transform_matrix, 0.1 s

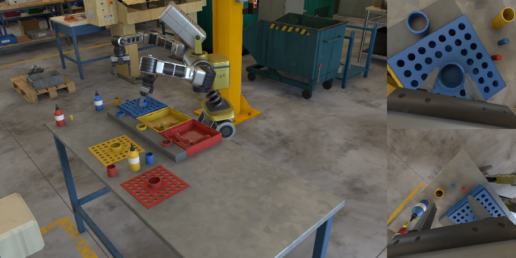R 473 -232 191, -1 0 -100, -100 3 1, 75. L 380 -48 73, 33 -10 -94, -27 -96 0, 56. Base. Camera 411 1885 904, -15 -87 -47, -98 19 -4
right matrix: -0.026 -1.000 -0.005 0.473 -1.000 0.026 0.001 -0.232 -0.001 0.005 -1.000 0.191; gripper: 0.075
left matrix: 0.903 -0.274 0.330 0.380 -0.257 -0.962 -0.096 -0.048 0.344 0.001 -0.939 0.073; gripper: 0.056
base: 0.000 0.000 0.000

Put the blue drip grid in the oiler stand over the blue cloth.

right matrix: -0.026 -1.000 -0.005 0.474 -1.000 0.026 0.001 -0.232 -0.001 0.005 -1.000 0.190
left matrix: 0.903 -0.274 0.331 0.380 -0.257 -0.962 -0.095 -0.047 0.345 0.001 -0.939 0.069; gripper: 0.048
